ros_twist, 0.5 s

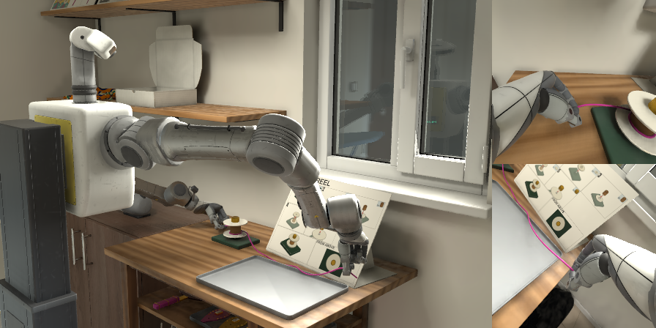R 526 -535 92, 0 0 -100, 95 33 0, 0, tips 19 45 123, 20 55 123, 7 48 67, -11 47 60. L 710 193 16, 9 -67 -73, -99 -14 1, 0, tips 19 -45 123, 20 -56 124, 7 -49 68, -11 -47 60. Base. Camera -669 -1404 673, 67 72 -19, 73 -68 -1

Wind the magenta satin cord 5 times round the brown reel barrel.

right_twist: {linear: {x: 0.010, y: 0.145, z: 0.013}, angular: {x: -0.01, y: -0.01, z: 0.73}}
right_gripper: {position: 0.000}
right_thumb: {thumb_x: 0.000, thumb_y: 0.000, thumb_z: 0.000}
right_index: {index_x: 0.000, index_y: 0.000, index_z: 0.000}
right_middle: {middle_x: 0.000, middle_y: 0.000, middle_z: 0.000}
right_ring: {ring_x: 0.000, ring_y: 0.000, ring_z: 0.000}
left_twist: {linear: {x: 0.000, y: 0.000, z: 0.000}, angular: {x: 0.00, y: 0.00, z: 0.00}}
left_gripper: {position: 0.000}
left_thumb: {thumb_x: 0.000, thumb_y: 0.000, thumb_z: 0.000}
left_index: {index_x: 0.000, index_y: 0.000, index_z: 0.000}
left_middle: {middle_x: 0.000, middle_y: 0.000, middle_z: 0.000}
left_ring: {ring_x: 0.000, ring_y: 0.000, ring_z: 0.000}
cmd_vel: {linear: {x: 0.000, y: 0.000}, angular: {z: 0.000}}
